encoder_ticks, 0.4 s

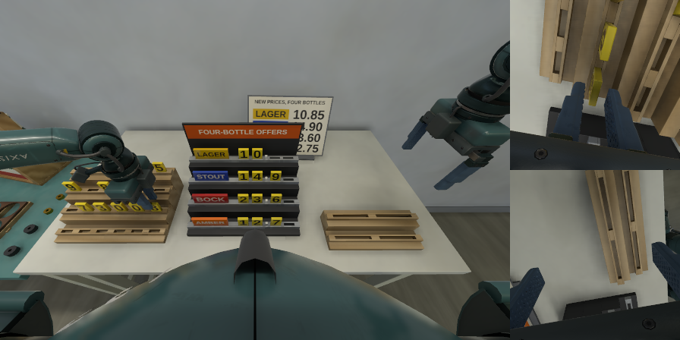R joints 116 77 -105 113 -81 97 -55, 387 -372 245, 1 -1 -100, -100 0 -1, 110. L joints 105 66 -121 120 -93 72 -37, 379 289 103, 0 0 -100, 100 0 0, 22. Torso joints 423. Base. Head 0 48. Camera 108 0 529, 67 0 -74, 0 -100 0
3369,2924,850,3330,1122,3154,1425,110,3244,2795,671,3410,989,2866,1624,22,423,0,0,2048,2048,2593

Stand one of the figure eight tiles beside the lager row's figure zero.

3369,2924,850,3330,1122,3154,1425,110,3222,2784,664,3404,967,2849,1636,0,423,0,0,2048,2048,2593
